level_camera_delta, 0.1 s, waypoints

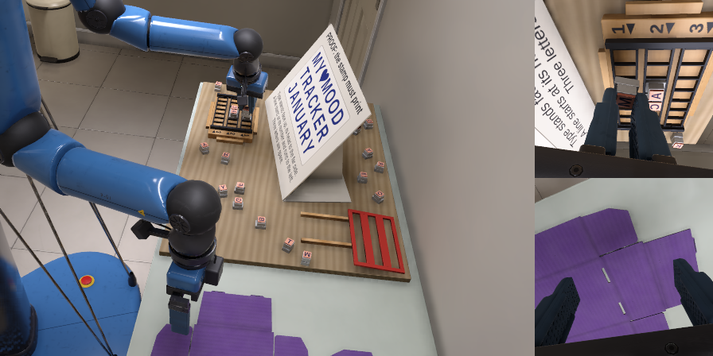R -40 712 470, 0 100 0, 22 0 98, 94. L 38 739 1102, 9 94 33, -97 0 26, 17. Base. Camera 839, 8 67 74, 99 -12 0

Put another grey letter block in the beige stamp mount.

R500500500500499500500 L504506546500476500483
